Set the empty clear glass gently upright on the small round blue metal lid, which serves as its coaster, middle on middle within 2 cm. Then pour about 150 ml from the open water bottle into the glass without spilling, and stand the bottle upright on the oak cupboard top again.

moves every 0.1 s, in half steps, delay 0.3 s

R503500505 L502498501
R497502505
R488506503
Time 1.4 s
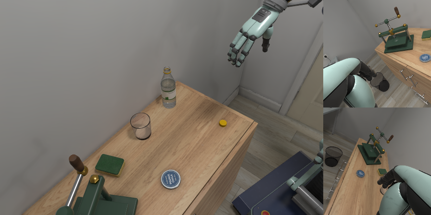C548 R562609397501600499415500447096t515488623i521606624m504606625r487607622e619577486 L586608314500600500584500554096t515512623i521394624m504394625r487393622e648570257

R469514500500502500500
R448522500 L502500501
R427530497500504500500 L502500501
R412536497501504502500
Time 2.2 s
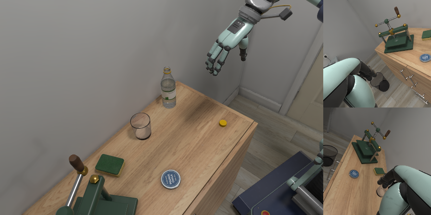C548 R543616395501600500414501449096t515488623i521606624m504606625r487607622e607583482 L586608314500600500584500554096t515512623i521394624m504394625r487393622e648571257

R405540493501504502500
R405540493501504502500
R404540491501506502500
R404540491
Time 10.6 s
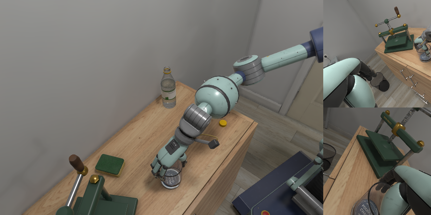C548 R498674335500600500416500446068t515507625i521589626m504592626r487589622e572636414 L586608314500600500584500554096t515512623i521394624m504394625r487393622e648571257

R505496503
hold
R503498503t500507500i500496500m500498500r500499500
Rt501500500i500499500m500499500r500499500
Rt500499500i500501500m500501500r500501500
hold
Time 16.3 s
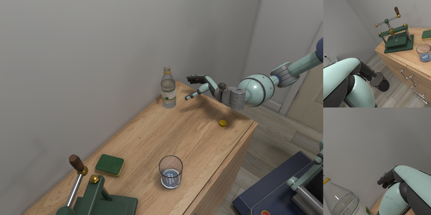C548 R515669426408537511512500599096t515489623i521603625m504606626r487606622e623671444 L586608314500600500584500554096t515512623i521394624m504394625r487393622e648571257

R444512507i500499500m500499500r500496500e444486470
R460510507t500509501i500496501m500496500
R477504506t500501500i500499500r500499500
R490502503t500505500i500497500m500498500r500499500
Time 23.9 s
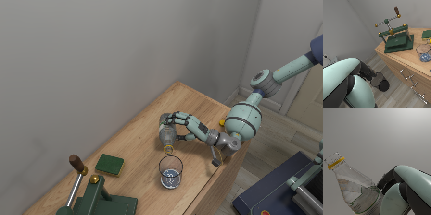C548 R496668372410537523471410532052t516510624i521578625m503576625r488572622e596663424 L586608314500600500584500554096t515512623i521394624m504394625r487393622e648570257

hold
R510492497506502500500
R515490494515504500500
R514486492523504500500
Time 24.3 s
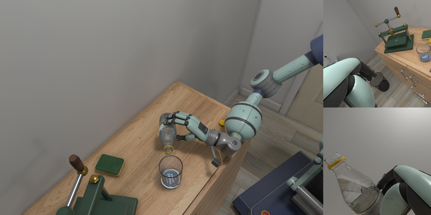C548 R496668372410537523471410532052t516510624i521578625m503576625r488572622e596663424 L586608314500600500584500554096t515512623i521394624m504394625r487393622e648570257

R508484492527502501500
R504480493527500501500
R503480495525500501500e480488489
R503482497517500502500
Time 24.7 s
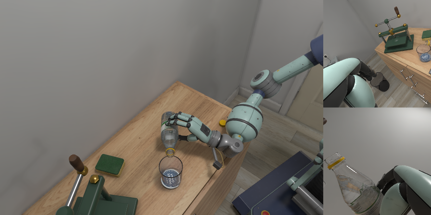C548 R498666371410534529472407522052t516510624i521578625m503576625r488572622e596663423 L586608314500600500584500554096t515512623i521394624m504394625r487393622e648570257

R502486501511500501500
hold
R504492501
R504494501502500499500
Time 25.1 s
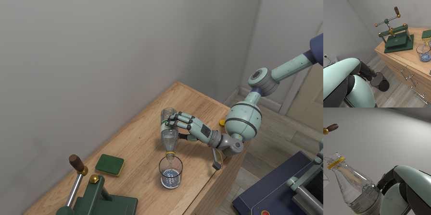C548 R498663370410528534472404507052t516510624i521578625m503576625r488572622e594661424 L586608314500600500584500554096t515512623i521394624m504394625r487393622e648571257

R502494501
R502494501502500501500
R504492501502500501500
R504492501502500501500
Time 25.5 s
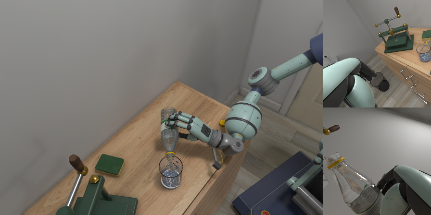C548 R498663370410528535472404505052t516510624i521578625m503576625r488572622e593661425 L586608314500600500584500554096t515512623i521394624m504394625r487393622e648571257

R502492501502500501500
hold
R505494503502500499500
R505494503504500499500
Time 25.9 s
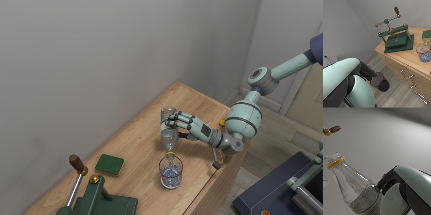C548 R498662370410527535473404503052t516510624i521578625m503576625r488572622e593661425 L586608314500600500584500554096t515512623i521394624m504394625r487393622e648571257

hold
R502494501
hold
hold
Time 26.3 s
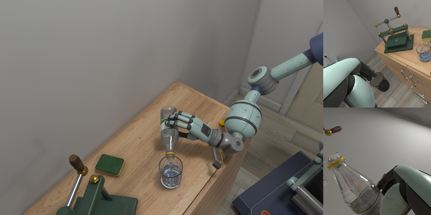C548 R498662370410527536472404501052t516510624i521578625m503576625r488572622e593660426 L586608314500600500584500554096t515512623i521394624m504394625r487393622e648571257

hold
hold
hold
hold
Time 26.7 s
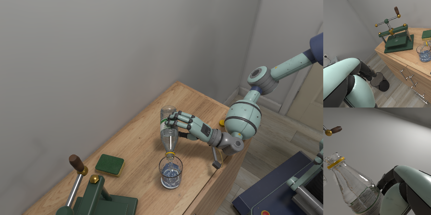C548 R498661370410526536472404501052t516510624i521578625m503576625r488572622e593660426 L586608314500600500584500554096t515512623i521394624m504394625r487393622e648571257

hold
hold
hold
hold
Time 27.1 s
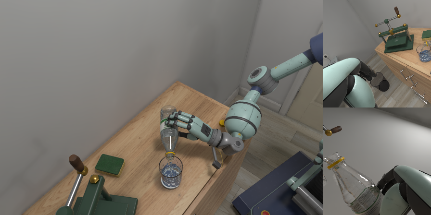C548 R498661370410526536472404501052t516510624i521578625m503576625r488572622e593660426 L586608314500600500584500554096t515512623i521394624m504394625r487393622e648571257

hold
R504492501504500501500
R504490501507500502500
R502490501
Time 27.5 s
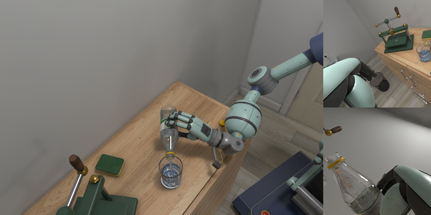C548 R498661370410526536472404501052t516510624i521578625m503576625r488572622e593660426 L586608314500600500584500554096t515512623i521394624m504394625r487393622e648571257

R502492501502500501500
R504494501502500499500
hold
R503502503496500499500
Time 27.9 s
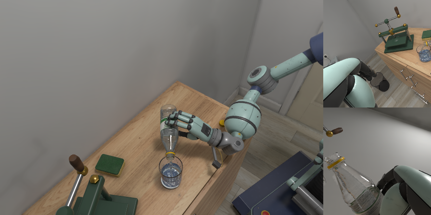C548 R498660370410525536473404498052t516510624i521578625m503576625r488572622e593660426 L586608314500600500584500554096t515512623i521394624m504394625r487393622e648571257

R503508503490500501500
R503518505479500499500
R504524507471500500500
R505522509466500499500
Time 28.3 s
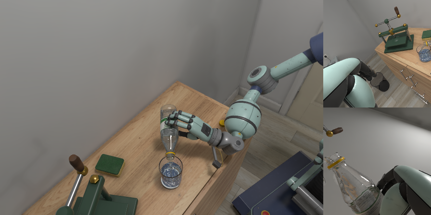C548 R498661370410526536472404499052t516510624i521578625m503576625r488572622e593660426 L586608314500600500584500554096t515512623i521394624m504394625r487393622e648571257

R503516512466500499500
R503508512471502500500
R505506509475502500500
R503504505484500500500
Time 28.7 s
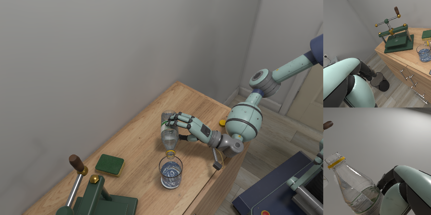C548 R498666371410533530472406519052t516510624i521578625m503576625r488572622e595662424 L586608314500600500584500554096t515512623i521394624m504394625r487393622e648571257

R503502505489500499500
R503498503
R503496503498500501500
hold
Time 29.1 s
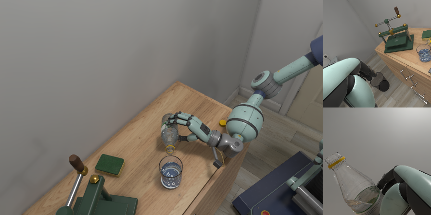C548 R498668372411538524471411534052t516510624i521578625m503576625r488572622e596664423 L586608314500600500584500554096t515512623i521394624m504394625r487393622e648571257

hold
hold
hold
hold
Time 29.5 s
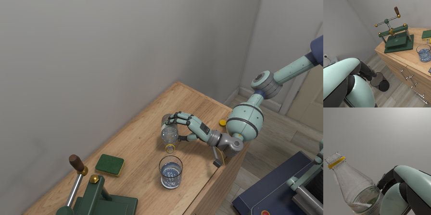C548 R498668372411539523471411536052t516510624i521578625m503576625r488572622e597664423 L586608314500600500584500554096t515512623i521394624m504394625r487393622e648571257

hold
hold
hold
hold
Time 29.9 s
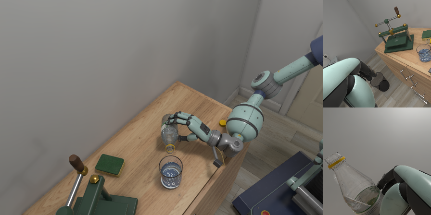C548 R498668372411539523471411536052t516510624i521578625m503576625r488572622e597664423 L586608314500600500584500554096t515512623i521394624m504394625r487393622e648571257

hold
hold
hold
R504496501498500501500
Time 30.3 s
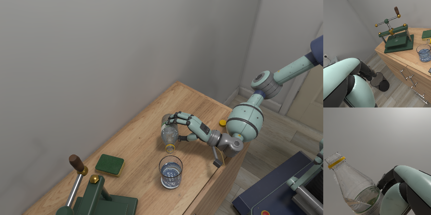C548 R498668372411539523471411536052t516510624i521578625m503576625r488572622e597664423 L586608314500600500584500554096t515512623i521394624m504394625r487393622e648571257

R504496501494500500500
R503494503485500500500
R503492505479500499500
R505488509473500499500e494496485
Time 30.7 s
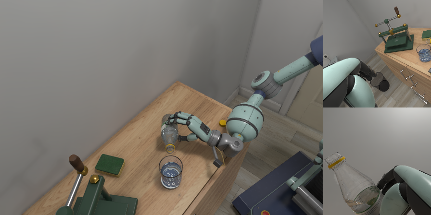C548 R498668372411539523471412537052t516510624i521578625m503576625r488572622e597664423 L586608314500600500584500554096t515512623i521394624m504394625r487393622e648571257

R504484515467502501500e495496489
R503480526465502501500
R505482534465504499500
R504482546465508499500
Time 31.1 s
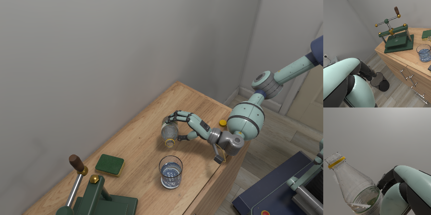C548 R498667373411543516470419551052t516510624i521578625m503576625r488572622e597664423 L586608314500600500584500554096t515512623i521394624m504394625r487393622e648571257

R505482559465512501500
R505488571465514501500
R504490578466516503500
R503494586468518503500e505498517
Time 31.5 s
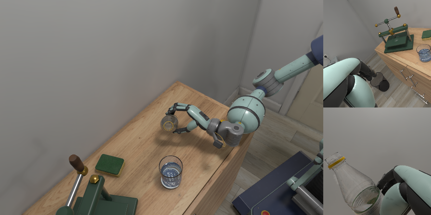C548 R498664380412547507472436572052t516510624i521578625m503576625r488572622e599665427 L586608314500600500584500554096t515512623i521394624m504394625r487393622e648570257

R502496593468518504500e503496520
R501498595471520506500e505498517
R502498593471522506500e505500509
R500498591471522506500e503500503
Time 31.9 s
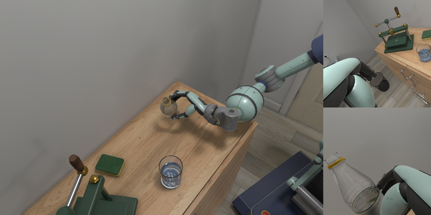C548 R498663397412547505482456588052t516510624i521578625m503576625r488572622e603665433 L586608314500600500584500554096t515512623i521394624m504394625r487393622e648570257

R500500583469522508500e501500498
R501504572470520510500
R502510560472520510500
R501520543477518508500
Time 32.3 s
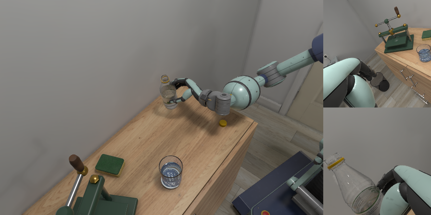C548 R498663416411545508497476597052t516511624i521578625m503576625r488573622e606665439 L586608314500600500584500554096t515512623i521394624m504394625r487393622e648571257

R503528526483512507500
R503530512491506505500
R503528505
R504520501t502524497m501493499r500497499
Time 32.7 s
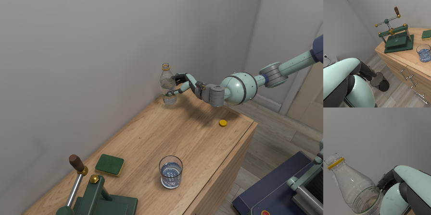C548 R497667427410541511510496599052t515511624i521578625m503577625r488573622e609666439 L586608314500600500584500554096t515512623i521394624m504394625r487393622e648570257

R504514501
hold
hold
hold
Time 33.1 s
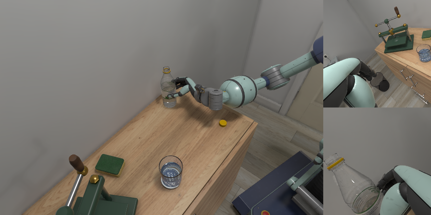C548 R497673428409540512512498599052t515511624i521578625m504577625r488573622e611668438 L586608314500600500584500554096t515512623i521394624m504394625r487393622e648570257

hold
R502500501t501512499i500494499m500496499r500499500
Rt499500500i500499500m500499500r500500501
Rt500499500i500501500m500501500r500501500
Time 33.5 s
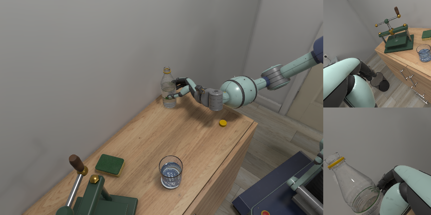C548 R497673428409540512512498599051t516511624i521578625m504577625r488573621e611668438 L586608314500600500584500554096t515512623i521394624m504394625r487393622e648570257

Rm500501500
Rt500501500i500501500m500501500r500501499
Rt500501500m500501500r500502500
Rt499497500i500505500m500505500r500505500
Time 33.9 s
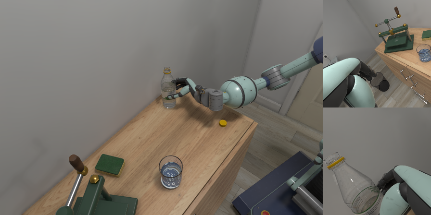C548 R497673428409540512512498599056t517508624i521580625m504578626r488573622e611668438 L586608314500600500584500554096t515512623i521394624m504394625r487393622e648570257

Rt499494500i500509500m500512500r500512500
Rt498491500i499511500m500513500r500516500
Rt499495500r500513500
R502498501498500501500t499499500i500503500m500503500
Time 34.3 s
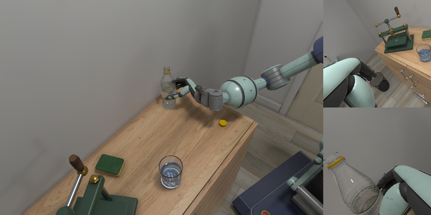C548 R497673428409540512512498599062t516506624i522584625m504582626r488577621e611668438 L586608314500600500584500554096t515512623i521394624m504394625r487393622e648570257

Rt500502500
R506498500t500497500i500504500m500505500r500506500
R516496500t500493500i500508500m500508500r500509500
R533492499t500490499i500509500m500511500r500509500e500502500
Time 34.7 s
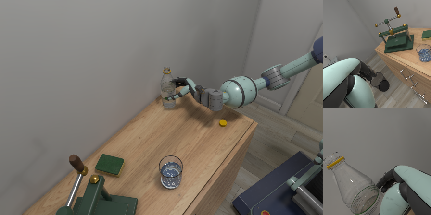C548 R497673428409540511512499599078t515500625i521593626m504592626r488592622e611668438 L586608314500600500584500554096t515512623i521394624m504394625r487393622e648570257

R551486497t500491499i500508499m500509500r500508500
R567476494i500505499r500506500
R578466491
R576458490t500499500e520506505
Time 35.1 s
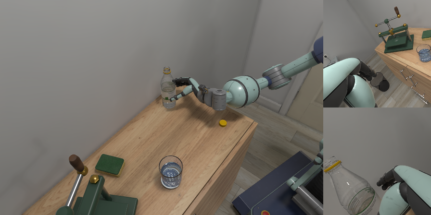C548 R501672427409540511512499599096t515492624i521602625m504602626r488602622e613669439 L586608314500600500584500554096t515512623i521394624m504394625r487393622e648571257

R564454491e509502502
R548460493e500502494
R531474498e497506482
R516486500e494508477
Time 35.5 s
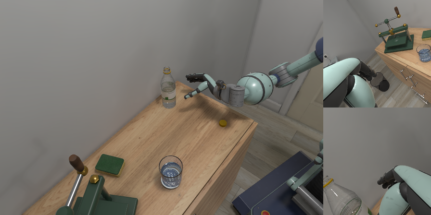C548 R517665425409541511512499599096t515487623i521606624m504606626r487607622e621670443 L586608314500600500584500554096t515512623i521394624m504394625r487393622e648571257

hold
hold
R502498501
hold
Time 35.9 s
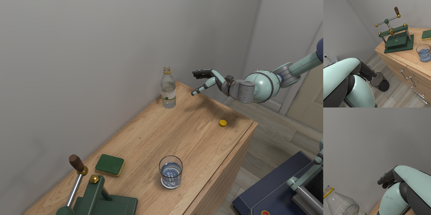C548 R522660424409541511512499599096t515488623i521606624m504606626r487607622e624671444 L586608314500600500584500554096t515512623i521394624m504394625r487393622e648571257

hold
hold
hold
hold
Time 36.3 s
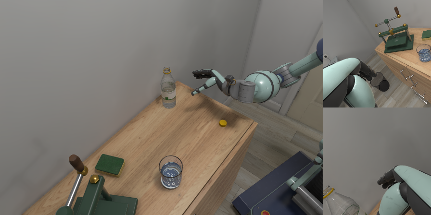C548 R522660424409540511512499599096t515488623i521606624m504606626r487607622e624671443 L586608314500600500584500554096t515512623i521394624m504394625r487393622e648571257

hold
hold
hold
hold
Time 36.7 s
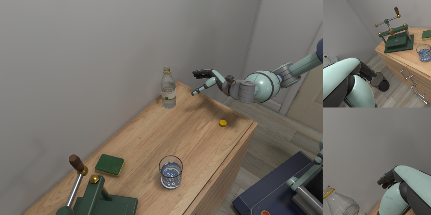C548 R522660424409540511512499599096t515488623i521606624m504606626r487607622e624671443 L586608314500600500584500554096t515512623i521394624m504394625r487393622e648571257

hold
hold
hold
hold
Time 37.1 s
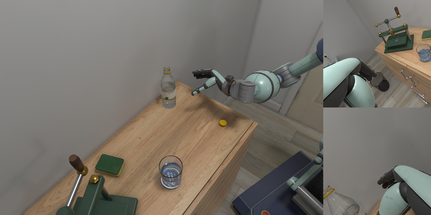C548 R522660424409540511512499599096t515488623i521606624m504606626r487607622e624671443 L586608314500600500584500554096t515512623i521394624m504394625r487393622e648571257

hold
hold
hold
hold
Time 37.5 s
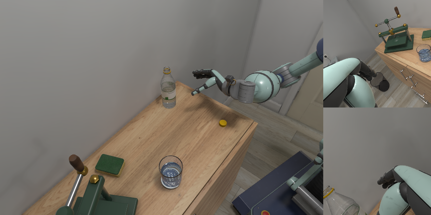C548 R522660424409540511512499599096t515488623i521606624m504606626r487607622e624671443 L586608314500600500584500554096t515512623i521394624m504394625r487393622e648571257

done
